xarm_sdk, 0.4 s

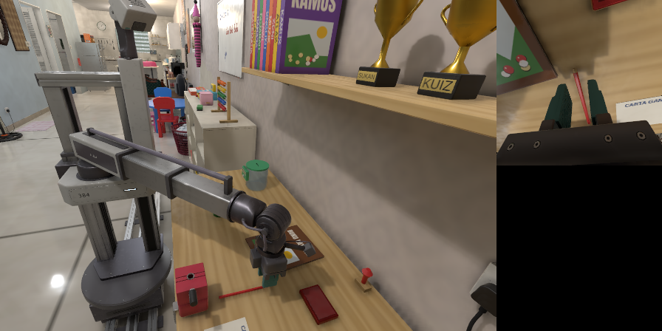R 653 499 49, 0 0 -100, 100 -7 0, 26. Base. Camera 1027 298 576, -85 30 -43, 31 95 4
arm.set_servo_cartesian([652.6, 498.9, 49.1, 179.9, 0.0, 86.1])
arm.set_gripper_position(232)
base.move(0.0, 0.0, 0.0)

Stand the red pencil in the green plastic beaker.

arm.set_servo_cartesian([652.7, 499.0, 12.0, 180.0, 0.0, 86.1])
base.move(-0.2, 0.0, 0.0)
